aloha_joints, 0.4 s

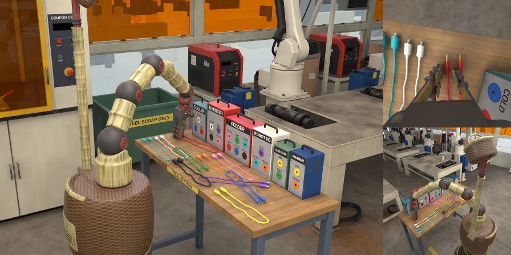R joints -33 37 19 70 13 53 -77, 604 434 23, -8 17 -98, 98 21 -4, 28. Torso joints 170. Base. Camera -619 -1742 958, 49 81 -34, 86 -51 1
[-0.576, 0.651, 0.327, 1.221, 0.232, 0.923, -1.342, 0.21, 0.170, 0.000, 0.000, 0.000]

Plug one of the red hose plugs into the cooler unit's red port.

[-0.575, 0.655, 0.325, 1.218, 0.232, 0.926, -1.342, 0.00, 0.170, 0.000, 0.000, 0.000]
